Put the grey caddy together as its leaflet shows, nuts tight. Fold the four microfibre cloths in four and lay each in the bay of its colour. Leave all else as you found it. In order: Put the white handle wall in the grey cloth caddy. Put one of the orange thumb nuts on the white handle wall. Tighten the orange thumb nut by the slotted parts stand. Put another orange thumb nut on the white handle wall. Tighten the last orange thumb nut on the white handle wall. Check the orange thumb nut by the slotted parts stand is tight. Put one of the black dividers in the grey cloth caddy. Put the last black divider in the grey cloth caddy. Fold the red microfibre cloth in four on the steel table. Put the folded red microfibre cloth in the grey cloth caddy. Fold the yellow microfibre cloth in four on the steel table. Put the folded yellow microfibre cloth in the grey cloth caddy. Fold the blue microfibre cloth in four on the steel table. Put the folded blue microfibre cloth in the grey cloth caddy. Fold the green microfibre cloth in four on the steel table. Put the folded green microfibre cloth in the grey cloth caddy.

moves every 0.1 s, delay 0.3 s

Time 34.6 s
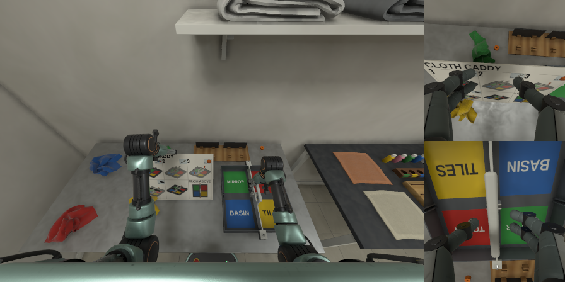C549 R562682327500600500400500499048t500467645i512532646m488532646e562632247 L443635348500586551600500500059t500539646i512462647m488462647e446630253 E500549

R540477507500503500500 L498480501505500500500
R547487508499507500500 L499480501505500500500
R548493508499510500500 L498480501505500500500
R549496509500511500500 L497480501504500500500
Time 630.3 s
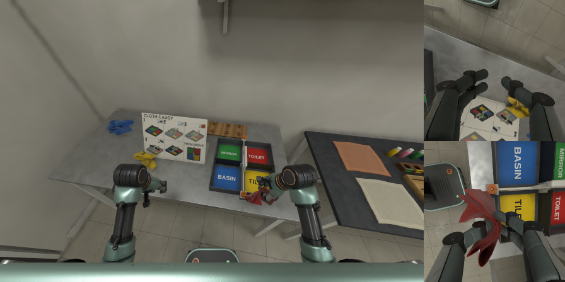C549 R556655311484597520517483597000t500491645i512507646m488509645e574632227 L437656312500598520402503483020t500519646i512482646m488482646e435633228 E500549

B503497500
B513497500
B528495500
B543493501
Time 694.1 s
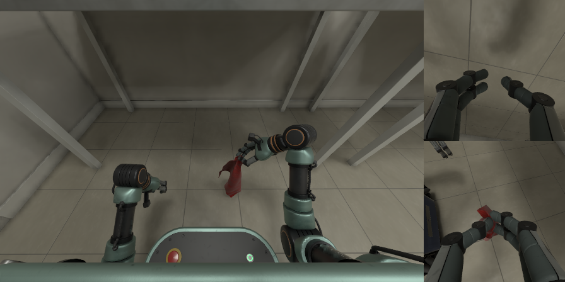C549 R529618331442577527522483596000t500491644i512501647m488504646e566628259 L438656311500598521402504483020t500519646i512482646m488482646e435633228 E500549

R491479490512488501500
R492482491511490501500
R494487494508493501500
R496492496504496501500
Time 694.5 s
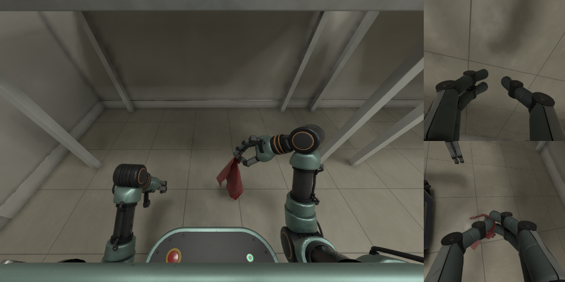C549 R525609327437571531507466594000t500491644i512501647m488504646e566629259 L438656311500598521402504483020t500519646i512482646m488482646e435633228 E500549

hold
hold
hold
hold
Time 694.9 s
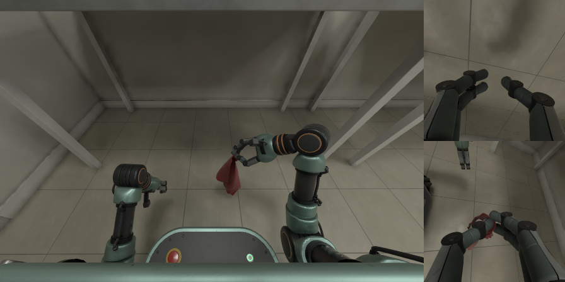C549 R523605325434568532500457590000t500491644i512501647m488504646e566628259 L438656311500598521402504483020t500519646i512482646m488482646e435633228 E500549

R500497500 L500497500
R500494500e502495500 L500494500e499495500
R500490500e502490499 L500490500e499490500
R500487499e501487498 L500487500e500486499
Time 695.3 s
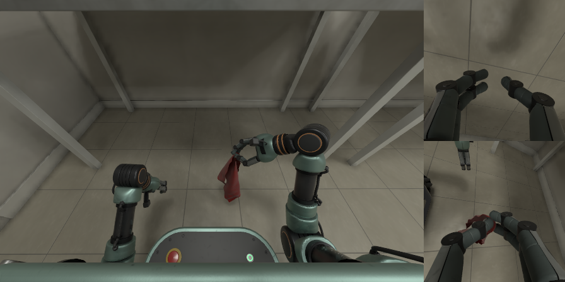C549 R523605325433568531500458591000t500491644i512501647m488504646e566628259 L438656311500598521402504483020t500519646i512482646m488482646e435633228 E500549

R500484499e501485499 L500484499e500484499
R500481500e501481499 L500481499e500481500
R500477500e501478500 L500477500e500479500
R500474500e500477502 L500475500e500478501
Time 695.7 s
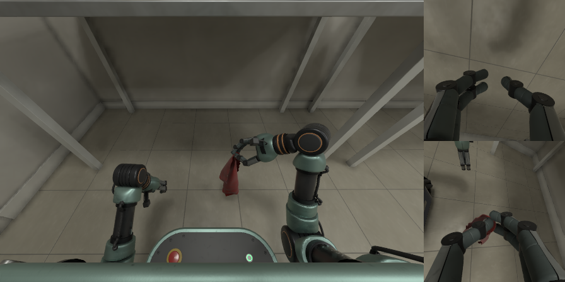C549 R523605325433568531500458591000t500491644i512501647m488504646e566628259 L438656312500598521402504483020t500519646i512482646m488482646e435632228 E500549

R500472499e501476505 L500472500e499478503
R500474499e501477503 L500474500e499479502
R500475499e500478502 L500475500e500478502
R500477500e500478500 L500477499e500478500
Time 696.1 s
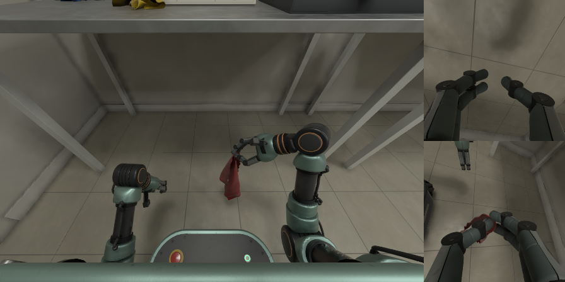C549 R523604325433568532500458591000t500491644i512501647m488504646e566628260 L438655311500598521402504483020t500519646i512482646m488482646e435633228 E500549

R500478500e500478499 L500478500e500478500
R500478499e500478499 L500478500e500478500
R500477499e500478500 L500477500e500478500
R500478499e500478499 L500478499e500478500
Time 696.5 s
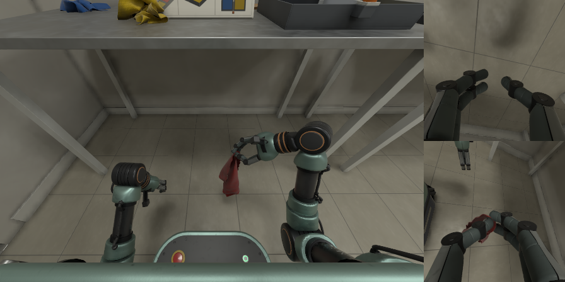C549 R523603325433568532500458591000t500491644i512501647m488504646e566627261 L438654311500598521402504483020t500519646i512482646m488482646e435632229 E500549

R500477500e500478500 L500477499e500478500
R500478500e500478500 L500478499e500478500
R500477500e500478501 L500477500e500479501
R500477499e500478500 L500477500e500478500
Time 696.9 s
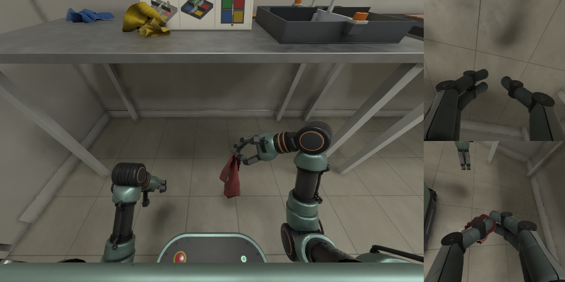C549 R523603325433568531500458591000t500491644i512501647m488504646e566627261 L438654311500598521402504483020t500519646i512482646m488482646e435632229 E500549

R500478499e500479499 L500478500e500478500
R500478499e500479498 L500479499e500478499
R500477499e500478500 L500477499e500478500
R500476499e500477500 L500476500e500478500
